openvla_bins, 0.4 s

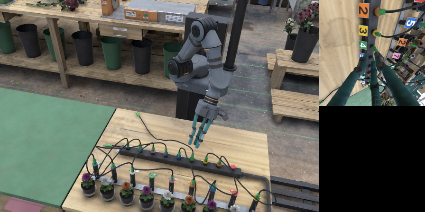R 161 170 1293, -32 92 21, 57 36 -74, 26. Base. Camera 1861, 2 -78 -63

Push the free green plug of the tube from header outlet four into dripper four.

104 92 143 176 111 113 52 128 128 128
